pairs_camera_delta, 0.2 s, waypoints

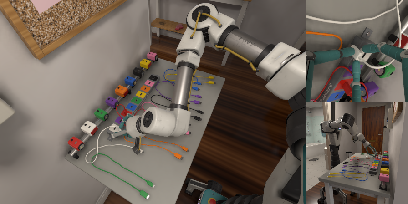R -143 127 727, -54 24 81, -69 -67 -27, 19, tips 0 -11 199, 17 8 199, -16 8 199. Base. Camera 681, -4 -62 -79

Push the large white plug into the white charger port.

position x=-8 y=-5 z=+2 rotation rx=-3.9 ry=+5.4 rz=-3.8 grip=-14 thumb thumb_x=+0 thumb_y=+5 thumb_z=-1 index index_x=-2 index_y=-1 index_z=+0 middle middle_x=+2 middle_y=-1 middle_z=+0 | base forward=+0 left=+1 turn_left=+0.0
